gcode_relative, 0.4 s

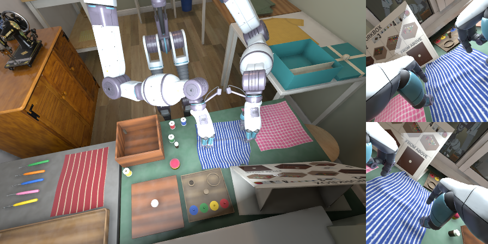R 588 92 53, 1 0 -100, 100 -3 1, 27, tips 22 25 154, 22 91 155, 9 54 93. L 598 279 52, 0 1 -100, -100 9 0, 27, tips 21 -25 153, 22 -90 155, 9 -54 93. Base. Camera 939 -33 745, -56 5 -83, 18 98 -7

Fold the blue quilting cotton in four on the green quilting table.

T1 G91 G1 X2.0 Y0.5 Z-29.7 A0.0 B-0.1 C-0.5 S26.9
T2 G91 G1 X13.4 Y-8.3 Z-29.8 A0.0 B-0.1 C-7.2 S26.9
